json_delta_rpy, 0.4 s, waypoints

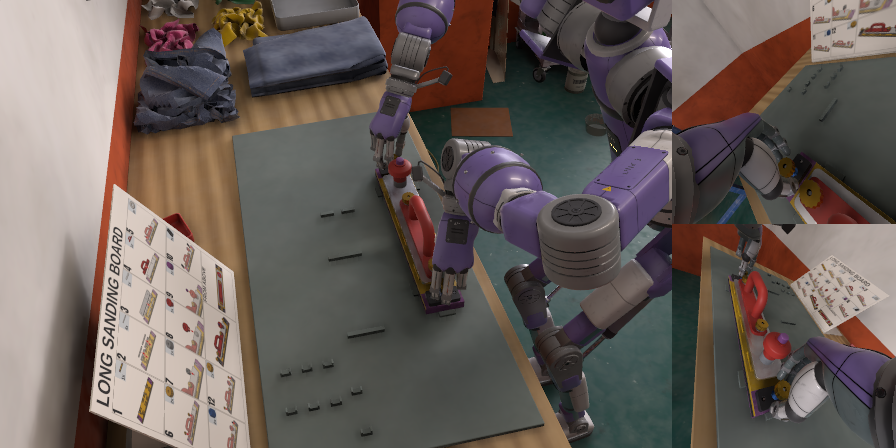R 424 -186 62, -1 -1 -100, 69 72 -1, 33, tips 15 23 125, 24 70 125, 6 71 125, -10 40 66. L 430 180 63, 1 -1 -100, -41 -91 0, 33, tips 15 -22 124, 24 -71 125, 6 -71 125, -10 -40 66. Base. Camera 695 855 915, -9 -71 -70, -98 19 -7

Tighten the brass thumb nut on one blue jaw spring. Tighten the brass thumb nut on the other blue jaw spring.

{"right": {"position": {"x": 1.9, "y": -0.3, "z": 1.8}, "rotation": {"roll": 0.7, "pitch": -0.5, "yaw": 11.2}, "thumb": {"thumb_x": 0.0, "thumb_y": -0.7, "thumb_z": 0.1}, "index": {"index_x": -0.1, "index_y": -0.8, "index_z": 0.0}, "middle": {"middle_x": 0.0, "middle_y": -0.1, "middle_z": 0.0}, "ring": {"ring_x": 0.0, "ring_y": 0.0, "ring_z": 0.1}}, "left": {"position": {"x": -0.4, "y": 0.4, "z": 1.7}, "rotation": {"roll": 0.5, "pitch": 0.6, "yaw": 11.6}, "thumb": {"thumb_x": 0.1, "thumb_y": 0.1, "thumb_z": 0.0}, "index": {"index_x": 0.0, "index_y": -0.1, "index_z": 0.0}, "middle": {"middle_x": 0.0, "middle_y": -0.5, "middle_z": 0.0}, "ring": {"ring_x": 0.0, "ring_y": 0.2, "ring_z": -0.8}}, "base": {"forward": 0.1, "left": 0.0, "turn_left": 0.0}}
